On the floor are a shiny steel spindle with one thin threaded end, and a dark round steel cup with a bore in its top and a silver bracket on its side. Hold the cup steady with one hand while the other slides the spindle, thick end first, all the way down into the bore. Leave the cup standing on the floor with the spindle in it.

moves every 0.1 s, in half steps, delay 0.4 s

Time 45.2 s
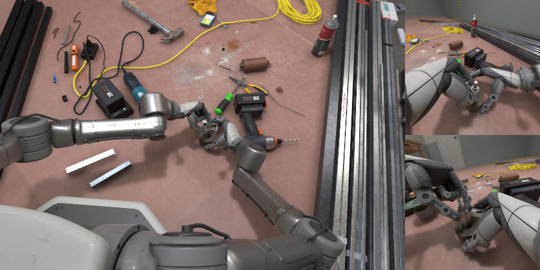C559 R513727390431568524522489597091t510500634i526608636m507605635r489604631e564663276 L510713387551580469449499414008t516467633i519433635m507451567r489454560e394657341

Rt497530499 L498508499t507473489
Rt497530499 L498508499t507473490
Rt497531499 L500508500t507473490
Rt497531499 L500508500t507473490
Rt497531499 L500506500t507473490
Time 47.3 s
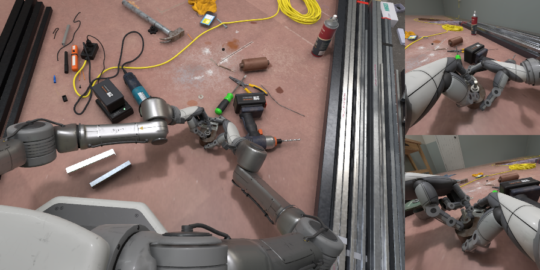C559 R513727390431568523522489597093t510498634i526609636m507606636r489604631e564663277 L510720387551580469449499414009t516467634i518432635m507451567r489454560e396658339

Rt500498500i499500500m500502500r500503500 Lt499505500i500496500m500500501
Ri500501500r500502500 Lt499507500i499494500m500501506r500502505
Lt499508500r500501506
Ri500499500 Li498498500m500500506r500501506
R501492498t500497500m500503500r500503500 L498492499t499507501i499497500m500500506r500501506
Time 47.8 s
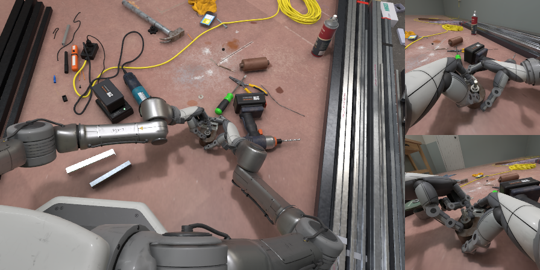C559 R513727390431568523522489597097t510496634i526612635m507608636r489607631e564663276 L510720387551580469449499414013t515469634i519429635m507451568r489454560e396658339

R503484497t499495500i499498501r500505500 L494482500t498509501i499495500m500501506
R512468492m500503500 L487466501t499504500
R521450485i499500500 L474448500t500499500r500500501
R530434476t500499500 L457434495
R538424466 L442424489
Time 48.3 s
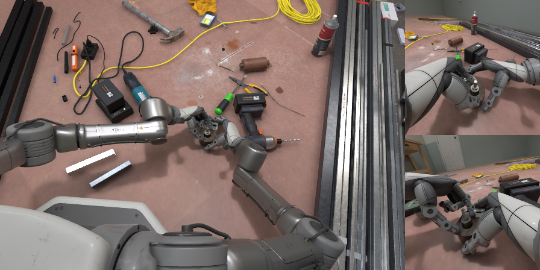C559 R513726389431568524522489597103t509492634i526612635m507611636r489611632e565662276 L510718387551580469449499414026t514480634i517422635m507453578r489456570e395658340

R539426458 L434428486e414480519
R535434458 L436438482
R530448465 L444452483
R522462472 L458466487
R513478484 L475480492
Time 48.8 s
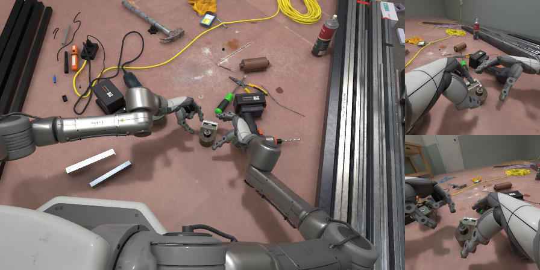C559 R522709382431569524522488597104t509490633i525612635m507613636r489613631e578649268 L497701385551581470450500414027t514479634i516420635m507453580r489456571e377656343

R505490493
hold
hold
L498498499
hold
